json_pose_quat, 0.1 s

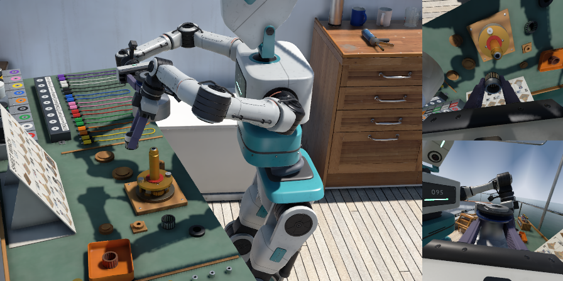R 437 -44 307, -35 94 -2, 94 35 0, 58. L 504 122 205, 37 2 -93, -4 100 0, 41. Base. Camera 460 1716 1116, -11 -86 -50, -99 12 2
{"right": {"position": [0.437, -0.044, 0.307], "rotation": [0.576, -0.407, -0.586, -0.398], "gripper": 0.058}, "left": {"position": [0.504, 0.122, 0.205], "rotation": [0.190, -0.022, 0.982, 0.003], "gripper": 0.041}, "base": [0.000, 0.000, 0.000]}

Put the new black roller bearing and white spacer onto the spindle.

{"right": {"position": [0.436, -0.043, 0.309], "rotation": [0.577, -0.406, -0.585, -0.399], "gripper": 0.048}, "left": {"position": [0.462, 0.132, 0.228], "rotation": [0.187, -0.026, 0.982, 0.008], "gripper": 0.032}}
